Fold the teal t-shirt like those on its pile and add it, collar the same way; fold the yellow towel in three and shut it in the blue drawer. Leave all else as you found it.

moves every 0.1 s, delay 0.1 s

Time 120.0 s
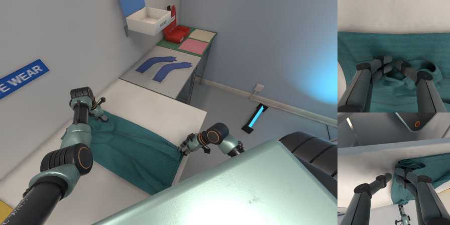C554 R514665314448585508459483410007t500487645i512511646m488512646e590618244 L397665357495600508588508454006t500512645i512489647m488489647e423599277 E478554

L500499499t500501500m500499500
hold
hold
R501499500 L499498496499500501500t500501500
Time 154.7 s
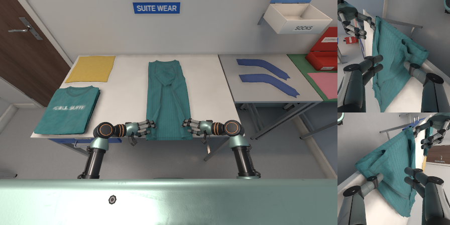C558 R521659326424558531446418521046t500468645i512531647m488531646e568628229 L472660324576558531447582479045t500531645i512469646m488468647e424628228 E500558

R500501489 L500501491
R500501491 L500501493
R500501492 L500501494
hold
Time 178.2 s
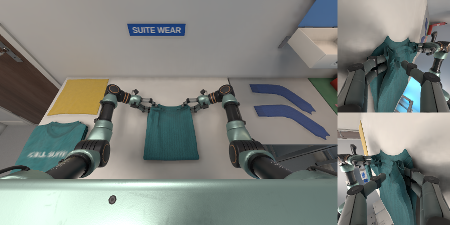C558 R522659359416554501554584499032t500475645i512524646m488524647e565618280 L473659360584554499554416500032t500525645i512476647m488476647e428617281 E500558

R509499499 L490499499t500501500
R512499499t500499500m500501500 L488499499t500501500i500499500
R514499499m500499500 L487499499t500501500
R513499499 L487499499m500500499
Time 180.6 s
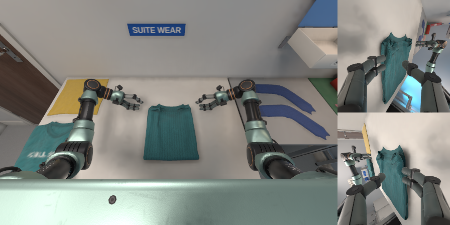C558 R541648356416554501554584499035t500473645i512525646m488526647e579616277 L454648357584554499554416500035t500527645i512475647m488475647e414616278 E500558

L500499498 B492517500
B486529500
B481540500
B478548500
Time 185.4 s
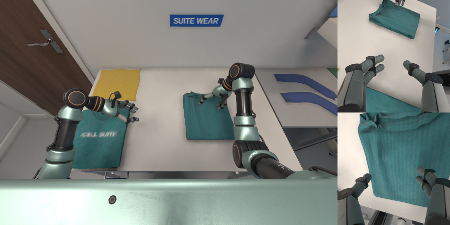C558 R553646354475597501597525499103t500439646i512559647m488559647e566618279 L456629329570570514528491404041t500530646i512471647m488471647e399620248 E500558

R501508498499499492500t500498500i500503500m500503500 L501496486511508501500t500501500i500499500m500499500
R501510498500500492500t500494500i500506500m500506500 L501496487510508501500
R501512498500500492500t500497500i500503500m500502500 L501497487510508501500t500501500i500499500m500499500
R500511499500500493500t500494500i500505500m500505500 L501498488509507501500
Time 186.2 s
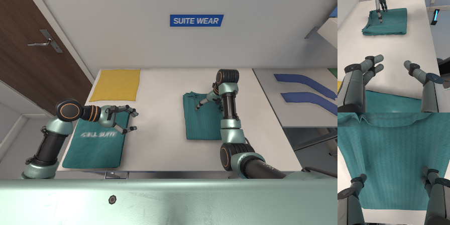C558 R554656354496600500600504499124t500429646i512570647m488570647e556620277 L457628319571568518506520402044t500531646i512470647m488470647e388614238 E500558

R500506499501500497500i500503500 L500499493505504500500
R500503499501500498500 L500499496
hold
R501499499 L501499499
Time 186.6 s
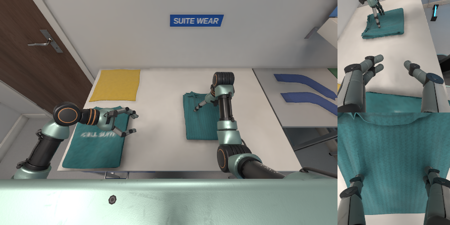C558 R554658354500600500600500499126t500425646i512574647m488574647e555620277 L457627317572567519502525403045t500531646i512470647m488470647e386612236 E500558

hold
hold
hold
R501500499
R501503499
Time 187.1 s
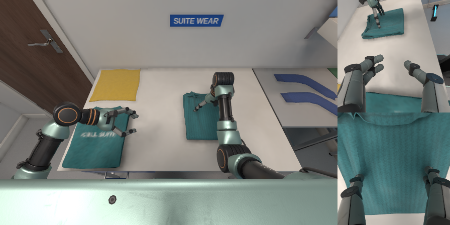C558 R554658354500600500600500499126t500425646i512574647m488574647e555620277 L457627317572567519502525403045t500531646i512470647m488470647e386612236 E500558

R500505499
R500505499
R500505499
R501505499
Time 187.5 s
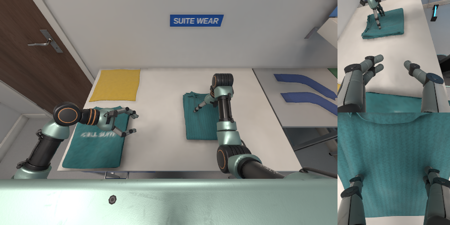C558 R554660354500600500600500499126t500425646i512574647m488574647e554620276 L457627317572567519502525403045t500531646i512470647m488470647e386612236 E500558

R501505499
R501505499
R500505499500501500500
R500505500
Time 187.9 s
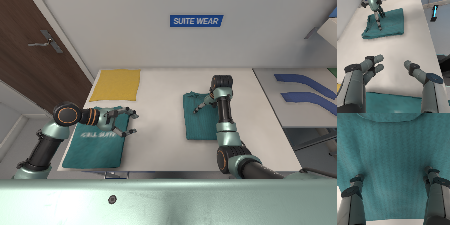C558 R554663354500600500600500499126t500425646i512575647m488574647e554621276 L457627317572567519502525403045t500531646i512470647m488470647e386612236 E500558

R500506500i500499500
R501506499m500499500
R501499499t500501500
hold
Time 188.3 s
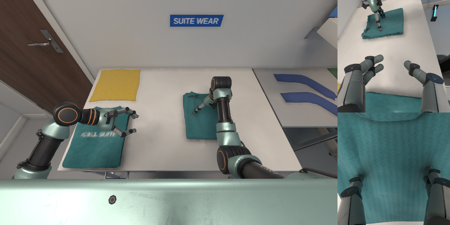C558 R555663354500600500600500499126t500424645i512575646m488575646e555621276 L457627317572567519502525403045t500531646i512470647m488470647e386612236 E500558

hold
hold
Ri500498501
Rt500502500m500498500
R500500499500499500500
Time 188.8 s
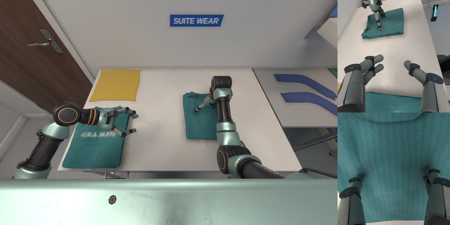C558 R555663354500600500600500499126t500424645i512574646m488574646e555621276 L457627317572567519502525403045t500531646i512470647m488470647e386612236 E500558

R500501498500495500500t500502501
R501502497500491500500
R501502496500487500500m500499501
R501501496500484500500
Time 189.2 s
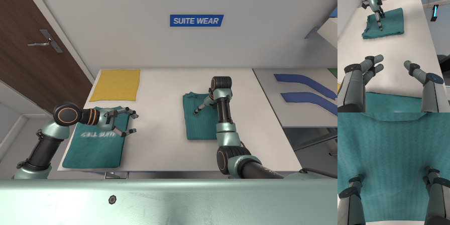C558 R555663353500600500600500508126t500425645i512574647m488573646e554621275 L457627317572567519502525403045t500531646i512470647m488470647e386612236 E500558

R500502495500481500500
R500502495499480500500
R501502495499482500500
R501502495500484500500m500500501
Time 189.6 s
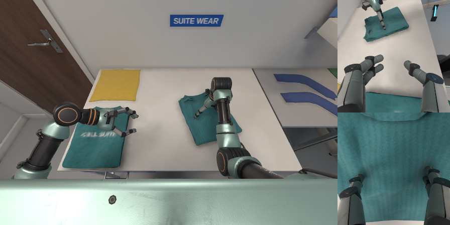C558 R554663352500600500594500534126t500425645i512574647m488574647e554621274 L457627317572567519502525403045t500531646i512470647m488470647e386612236 E500558

R501502496500487500500
R501502497500490500500
R501502497500494500500m500499500
hold
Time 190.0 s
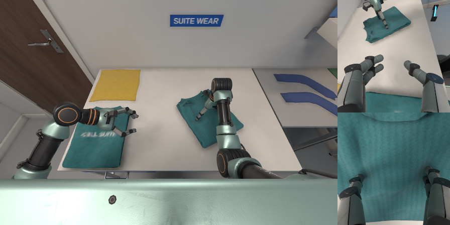C558 R555664351500600501587499549126t500425645i512574647m488574647e554622273 L457627317572567519502525403045t500531646i512470647m488470647e386612236 E500558

hold
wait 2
Rm500499500
R500503499499497500500
R500503498499494500500
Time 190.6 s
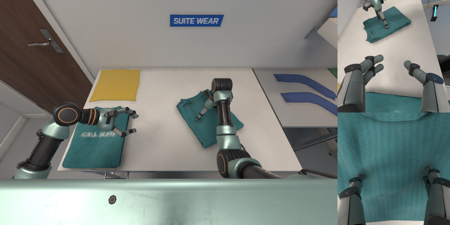C558 R554664351500600500587500550126t500425645i512574646m488574647e554622273 L457627317572567519502525403045t500531646i512470647m488470647e386612236 E500558

R500502498499492501500
R501502497499490501500
R501502497500489500500i500498501
R500502497500489500500
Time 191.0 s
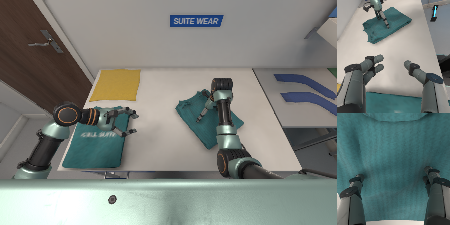C558 R555664351500600499581501559126t500425645i512574646m488574646e555622274 L457627317572567519502525403045t500531646i512470647m488470647e386612236 E500558

R500503497500489500500
R501503497499488500500
R501502496499487500500
R501502496500487501500
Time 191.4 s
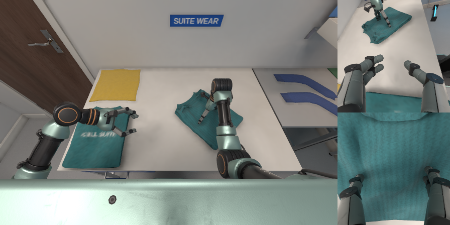C558 R555664350500600499568500573126t500425645i512574647m488574646e554622273 L457627317572567519502525403045t500531646i512470647m488470647e386612236 E500558

R500503495500486501500t500501501
R500503495500486500500
R500502495499485500500i500497501
R501502495499485500500
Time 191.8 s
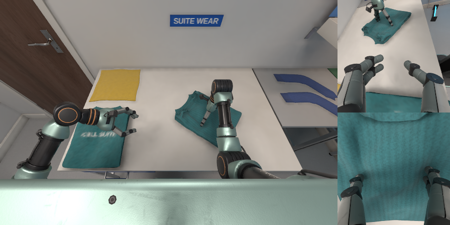C558 R554664349500600500553500585126t500425646i512574647m488574646e554623271 L457627317572567519502525403045t500531646i512470647m488470647e386612236 E500558

R501503494500485500500
R501503493500484500500
R500502493499484501500
R501502493499484501500
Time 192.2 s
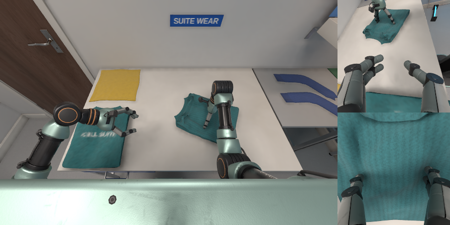C558 R554664347500600500533500594126t500425646i512574647m488574646e554624270 L457627317572567519502525403045t500531646i512470647m488470647e386612236 E500558

R501503493500484500500t500502500
R501503493500483500500
R500502492499483500500
R501502492499483500500
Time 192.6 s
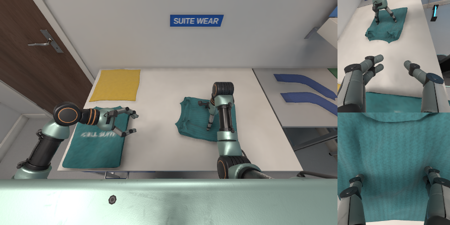C558 R554664345500600500510500599126t500426645i512574647m488574646e554624268 L457627317572567519502525403045t500531646i512470647m488470647e386612236 E500558

R501503492500483500500
R501503492500483500500m500499501
R500502491499483500500
R501502491499483500500t500500501
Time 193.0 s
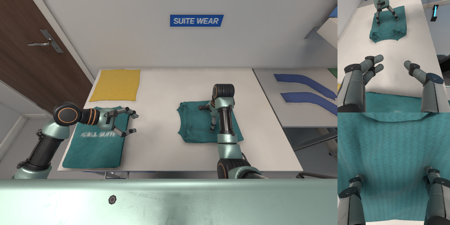C558 R554664342500600500490500599126t500426645i512574647m488574646e554625266 L457627317572567519502525403045t500531646i512470647m488470647e386612236 E500558

R501502491499483501500
R501502491499483501500
R501503490500483500500
R501503490500483500500t500501500
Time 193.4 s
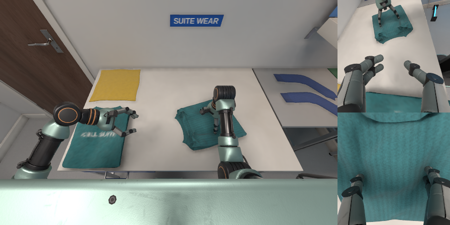C558 R554664339500600500463500593126t500425646i512574647m488574647e554626262 L457627317572567519502525403045t500531646i512470647m488470647e386612236 E500558

R500502490499482500500
R501503490499483500500
R501503490500483500500t500500499
R501502490500483500500
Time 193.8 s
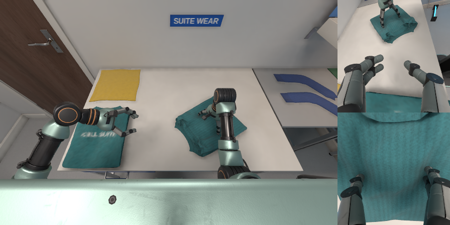C558 R554664335500600500442500581126t500425646i512574647m488574647e554627259 L457627317572567519502525403045t500531646i512470647m488470647e386612236 E500558

R501502490499483500500
R501503490499484500500
R501503490500484500500
R501502490500484500500
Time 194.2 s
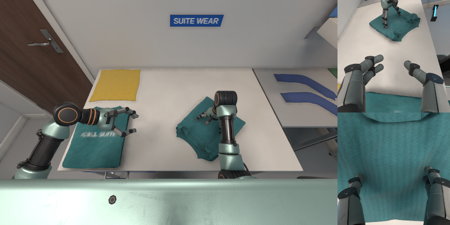C558 R554664332500600500426500567126t500425645i512574647m488574647e554628257 L457627317572567519502525403045t500531646i512470647m488470647e386612236 E500558

R501502490499485500500t500500501
R501502490499485500500
R501503490499485500500m500498500
R501503490499485500500
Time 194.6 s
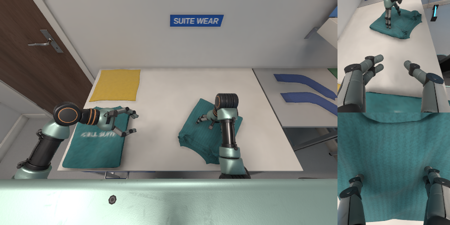C558 R554664329500600500413500550126t500425645i512574647m488574647e554629253 L457627317572567519502525403045t500531646i512470647m488470647e386612236 E500558

R501502491499486500500i500498501
R501502491500486500500m500499500
R501503491500487500500
R501502491499487500500
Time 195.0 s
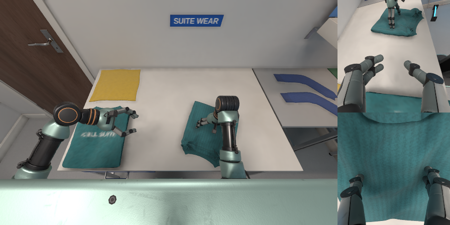C558 R554664326500600500405500532126t500424645i512574647m488573646e554629251 L457627317572567519502525403045t500531646i512470647m488470647e386612236 E500558

R501502491499488500500
R501503492500488500500
R501502492500489500500
R501502492500489500500m500500501
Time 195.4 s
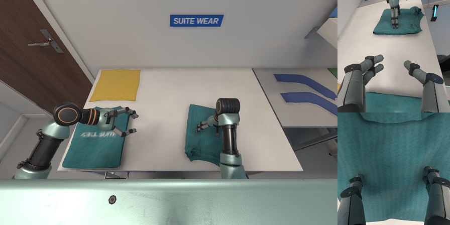C558 R554664323500600500401500514126t500424645i512573647m488573646e554629247 L457627317572567519502525403045t500531646i512470647m488470647e386612236 E500558

R501502492499490500500
R500502493499491500500t500501500i500499500
R500503495500493500500
hold
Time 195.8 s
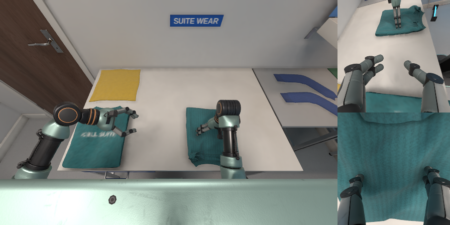C558 R554664321500600500400500502126t500424645i512574647m488574647e553630245 L457627317572567519502525403045t500531646i512470647m488470647e386612236 E500558

R501502498
R501502498t500502501i500499501
hold
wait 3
R500502495
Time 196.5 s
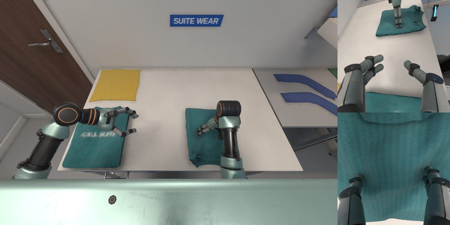C558 R554664320500600500400500501126t500425645i512574647m488574647e554630245 L457627317572567519502525403045t500531646i512470647m488470647e386612236 E500558

R500502491m500499500
R501502487
R501502485
R500502484
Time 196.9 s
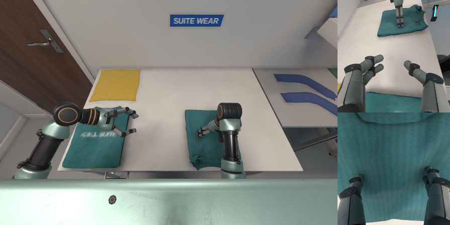C558 R555664316500600500400500501126t500425645i512574647m488574647e554630241 L457627317572567519502525403045t500531646i512470647m488470647e386612236 E500558

R500502482i500498500m500499500
R500502481
R501502480
R501502481
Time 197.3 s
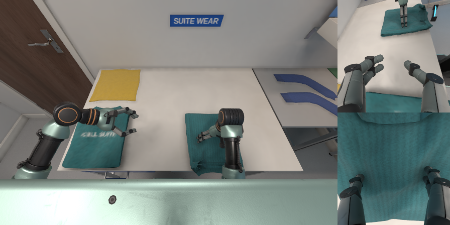C558 R554664309500600500400500501126t500425645i512573646m488574646e553630234 L457627317572567519502525403045t500531646i512470647m488470647e386612236 E500558

R501502482
R500502483
R500502484i500499501
R500502487
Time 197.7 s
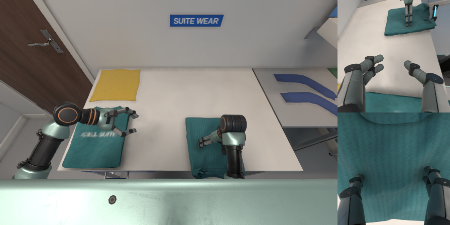C558 R554664303500600500400500501126t500425645i512574646m488574646e553629227 L457627317572567519502525403045t500531646i512470647m488470647e386612236 E500558

R500502490
hold
Rm500500501
R501502497
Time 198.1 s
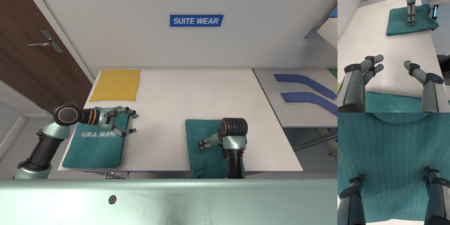C558 R554664301500600500400500501126t500425645i512574647m488574646e552629225 L457627317572567519502525403045t500531646i512470647m488470647e386612236 E500558

hold
Ri500499500
hold
Rm500499500
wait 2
R501500498501499500500m500499500 L501500499502501500500t500501500i500499500m500499500
R501498498t500502501i500498501 L500501498503502501500
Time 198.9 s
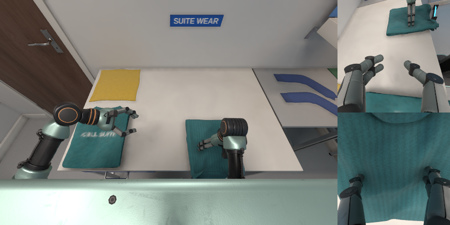C558 R554664301500600500400500500126t500425645i512574646m488574647e552629225 L457627317572567519502525403045t500531646i512470647m488470647e386612236 E500558

R501495498502500500500m500498500 L500502498504503501500
R500493498504500501500t500501500m500499500 L500503498505504501500t500501500i500499500m500499500
R500492498505500501500t500505502i500495502m500496502 L500504498506504501500
R500491499505500500500t500510503i500492503m500493503 L499504498507504502500
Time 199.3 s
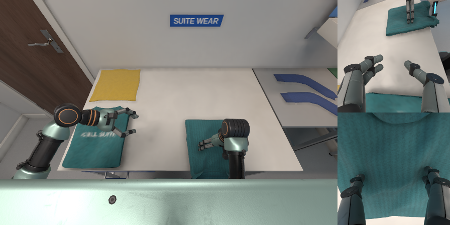C558 R554661300500600505400500500126t500427646i512573647m488573647e553628222 L457629317572566520496532405046t500532646i512469647m488469647e385611234 E500558

R500490499505500500500t500515504i500488503m500489503 L499505498507505502500
R500489499505500500500t500514504i500489503m500489503 L499506498508505502500t500501500i500499500m500499500
R500489500505500500500t500511502i500491502m500491502 L499506498508505502500
R500489500506501501500t500504500i500496500m500496500 L499505498509506502500
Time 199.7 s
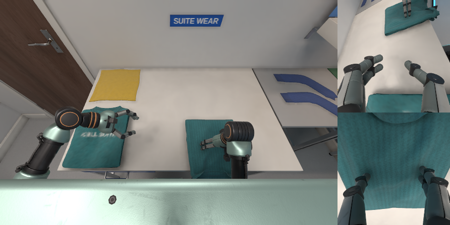C558 R554657301500599512400500500103t500441651i512561650m488562650e551628219 L456632317572566522489542410048t500533646i512468647m488468647e385611232 E500558

R500489501505502505500t500488495i500509496m500508496 L499506497509507502500
R499489501503503509500t500490495i500508496m500507496 L499506497509507502500
R499489502502503512500t500494496i500505497m500505497 L500506498510506502500
R498488503502503514500t500504498i500496498m500499498 L500507498510506502500
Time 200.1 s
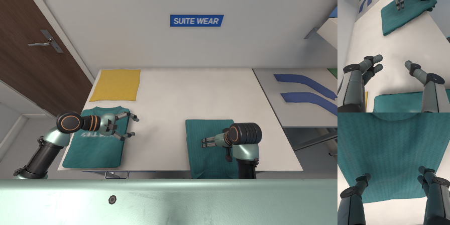C558 R554653302494598518400493503111t500436648i512564648m488564648e561627219 L456634316572565523480552417048t500533645i512468647m488468647e384610230 E500558

R497488503502504515500i500497499m500497499 L499507498510507502500
R496489504501504516500t500506499i500494499m500493499 L498507498510507502500t500501500i500499500m500499500
R495492504501504516500t500502500m500495500 L498507497510507502500
R494494505502504516500t500505500i500495500m500494500 L498508497511507502500
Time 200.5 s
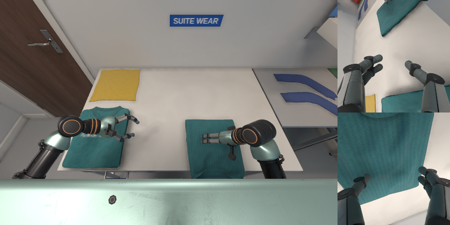C558 R551648303475594521404473507104t500440646i512561647m488561646e590620220 L455637316573563526470563428049t500533645i512468647m488468647e383609227 E500558

R494496505501504516500i500494500m500494500 L498507498511507502500
R494498505500504515500t500505500i500494500m500494500 L498507498510507502500t500501500i500499500m500499500
R495501505500504515500t500506500i500494500m500494500 L498507498509507503500
R495501505500503514500i500494500m500494500 L499507498509506502500
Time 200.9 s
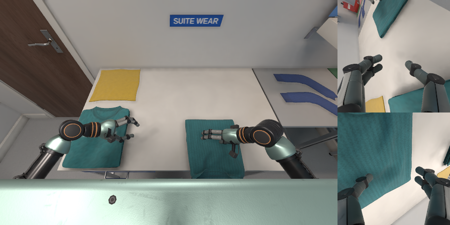C558 R548646306454585524415450513090t500446646i512553646m488553646e611604221 L454641315574561528460573444050t500534645i512467647m488467647e383608224 E500558

R495501505500503514500t500506500i500494500m500494500 L498507498510506502500
R495501505500503513500i500494500m500494500 L498506498509506502500t500501500i500499500m500499500
R495501505500503512500t500506500i500494500m500494500 L498505497508506502500
R495502505500503511500t500500501i500496500 L499505498508505502500
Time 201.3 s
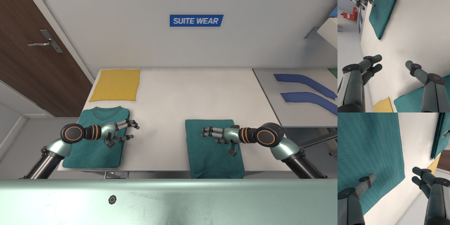C558 R546647308440576526426435517079t500451646i512547646m488547646e614601221 L453644314575560529454578457051t500535645i512466647m488466647e384608222 E500558

R495502505500503511500t500499500i500497500m500497500 L498505498508505502500
R495502504500503510500t500505499i500495500m500495500 L498505498507505501500
R496502503500502509500t500509499i500495500m500495500 L499504499506504501500
R496503503500502508500t500507499i500495500m500495500 L499503499505504501500
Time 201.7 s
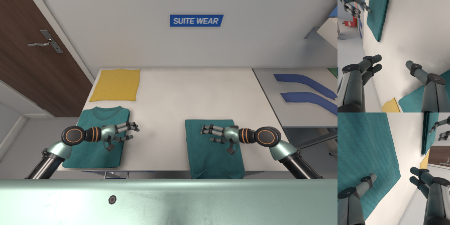C558 R544648311430565529438424520072t500453646i512543646m488543646e612603220 L452646314576558530449581470052t500535645i512466647m488466647e384608221 E500558

R496502503500502507500t500505500i500495500m500495500 L499503498504503501500
R497502502500501505500t500501500i500499500m500499500 L499503499504502501500
R499500501500500503500t500506500i500496500m500496500
R500499500t500503500i500498500m500498500
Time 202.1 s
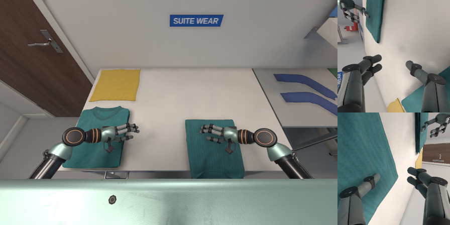C558 R542649312424558531447418522059t500461645i512537646m488537646e609606219 L452648314576557530447582478052t500535645i512466647m488466647e385608220 E500558

Rt500505500i500496500m500496500
Rt500500501i500499500m500500501
Rm500499500
Rt500499500 B496495500
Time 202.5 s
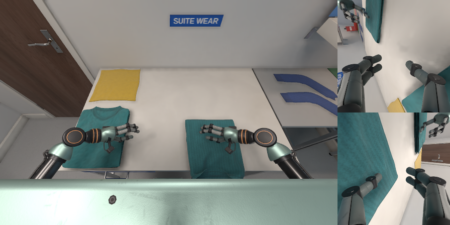C558 R542649313424557531447418522054t500464646i512535646m488535647e609606219 L452648314576557530447582479052t500535645i512466647m488466647e385608220 E500558

B490486500
B482476500
B475468500
B469460500
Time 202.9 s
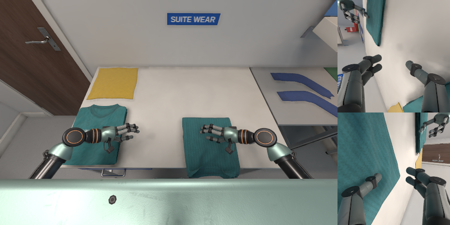C558 R543649312424557530447418522053t500464645i512535646m488535646e609606219 L453648313576557530447582478052t500535645i512466647m488466647e385608220 E500558

B466455500
B463451500
R499500501 B461448500
L501499499 B461449500
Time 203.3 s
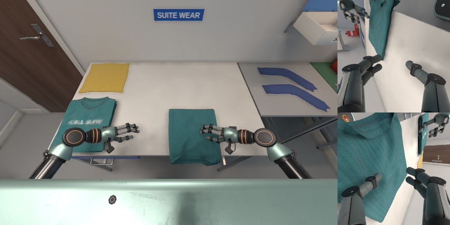C558 R542649312424557530447418522053t500464645i512535646m488535646e607606221 L452648314576557530447582478052t500535645i512466647m488466647e382608222 E500558

B462450500
B465454500
B470460500
B475467500
